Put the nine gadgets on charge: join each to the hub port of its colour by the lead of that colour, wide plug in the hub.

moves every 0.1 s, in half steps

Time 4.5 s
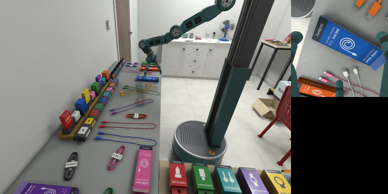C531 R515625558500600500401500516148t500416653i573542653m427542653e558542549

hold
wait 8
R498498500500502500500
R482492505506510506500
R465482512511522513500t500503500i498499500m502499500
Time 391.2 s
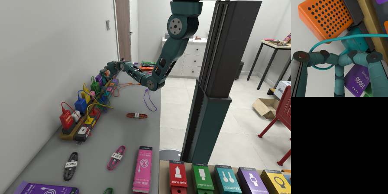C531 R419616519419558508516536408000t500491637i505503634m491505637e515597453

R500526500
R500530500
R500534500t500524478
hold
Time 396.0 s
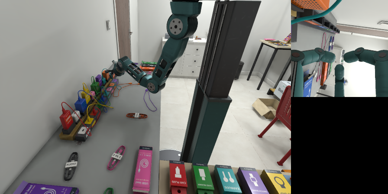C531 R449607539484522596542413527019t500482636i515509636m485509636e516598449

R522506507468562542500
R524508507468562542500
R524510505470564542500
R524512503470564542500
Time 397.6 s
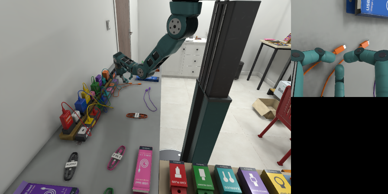C531 R468635535545588517573475436019t500482636i515509636m485509636e501585468

hold
hold
hold
R500492500e500492500
R500478500e500478500
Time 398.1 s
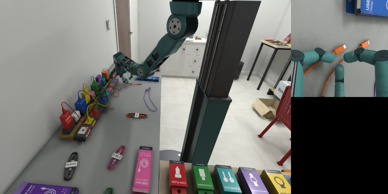C531 R468634535544588517573476436019t500482636i515509636m485509636e502585468

R500460500e500462500
R500448498e498454500
R500442498e498452500
R500446500e498454500
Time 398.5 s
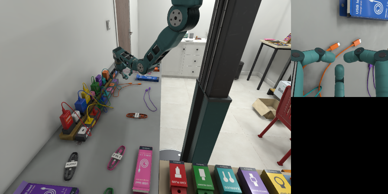C531 R468624535544588517573476436019t500482636i515509636m485509636e501576468

R500454500e500456500
R500458500e500456500
R500460500e500456500
R500458500e500456500
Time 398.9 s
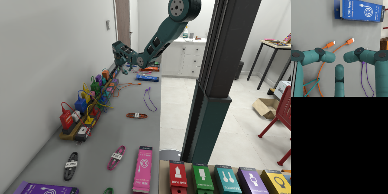C531 R468615535544588517573476436019t500482636i515509636m485509636e501567468

R500458500e500456500
R500466500e500456500
R500480500e500468500
R500494500
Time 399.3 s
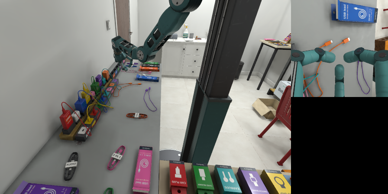C531 R468608535544588517573476436019t500482636i515509636m485509636e501558468

hold
hold
hold
hold
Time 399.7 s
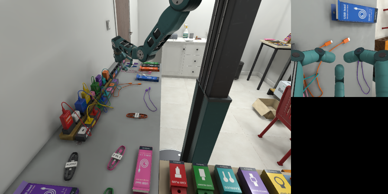C531 R468608535544588517573476436019t500482636i515509636m485509636e501558468

B495500500
B483500500
B467500502
B453499507
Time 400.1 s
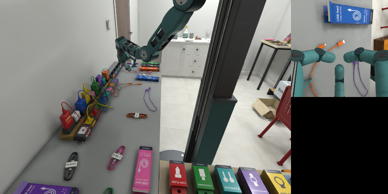C531 R477609536545588516571475434019t500482636i515509636m485509636e508558468

B444499509
B441499508
B445498507
B454498507
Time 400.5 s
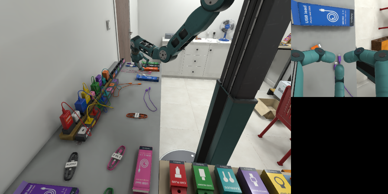C531 R501608534544588517572476435019t500482636i515509636m485509636e531558466

B467498504
B484498501
B497498497
B504498488
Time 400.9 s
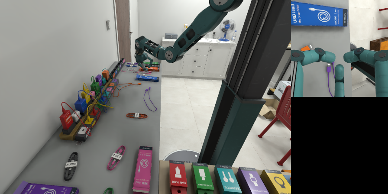C531 R506608533544588517573476436019t500482636i515509636m485509636e540558465

B506498477
B508498467
B510498459
R506498502 B512498452
